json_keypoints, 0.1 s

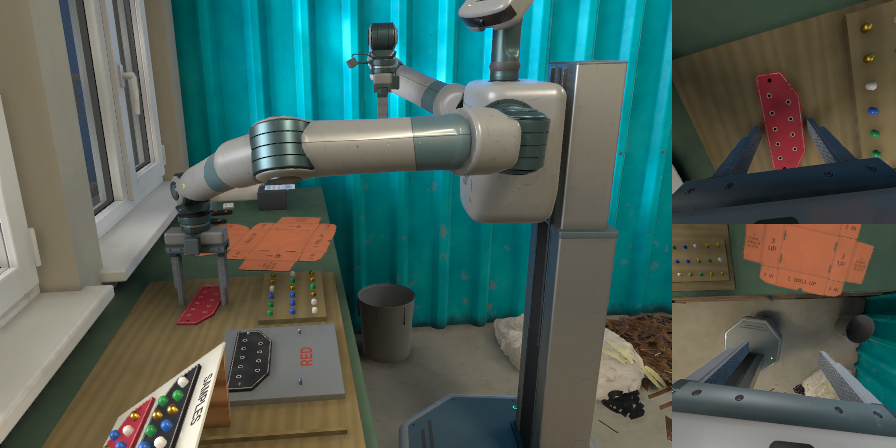R 325 -262 336, 0 0 -100, 0 -100 0, 128. L 723 175 27, 0 0 -100, -100 -6 0, 85. Base. Camera 300 1240 537, 10 -95 -29, -99 -10 -3
{"right": {"points": [324.9, -261.9, 455.5, 324.6, -188.0, 335.5, 324.7, -336.0, 335.6]}, "left": {"points": [723.4, 174.5, 147.4, 670.7, 171.5, 27.6, 775.3, 178.1, 27.2]}, "base": [0.0, 0.0, 0.000]}

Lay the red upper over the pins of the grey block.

{"right": {"points": [324.5, -261.9, 455.6, 324.2, -188.0, 335.6, 324.3, -336.0, 335.7]}, "left": {"points": [723.2, 174.3, 144.9, 670.7, 171.2, 24.9, 775.3, 177.9, 24.8]}, "base": [0.0, 0.1, 0.000]}
